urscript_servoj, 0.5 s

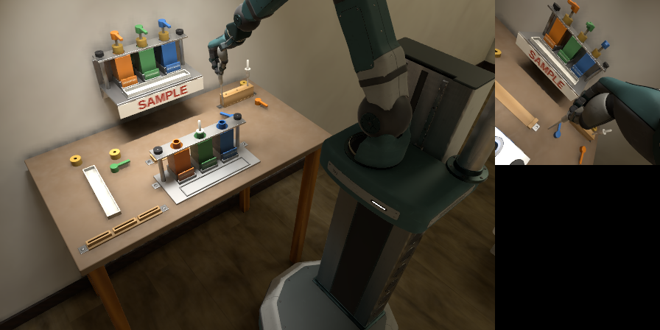R joints 86 25 108 9 -2, 116 -575 1106, -2 -1 -100, 10 -99 1, 0, tips 15 41 123, 21 55 125, 4 52 124. Torso joints 751. Base. Camera 738 371 1720, -46 -58 -67, -79 61 2
servoj([1.4976, 0.4342, 1.8855, 0.1628, -0.0333])
rq_move(255)
set_thumb([0.015, 0.041, 0.123])
set_index([0.021, 0.055, 0.125])
set_middle([0.004, 0.052, 0.124])
set_torso([0.751])
set_base([0.000, 0.000, 0.0000])

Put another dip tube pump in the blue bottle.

servoj([1.3676, 0.2055, 2.1295, 0.1567, -0.0411])
set_thumb([0.017, 0.050, 0.120])
set_index([0.020, 0.047, 0.122])
set_middle([0.004, 0.049, 0.123])
set_base([0.000, 0.000, -0.0005])
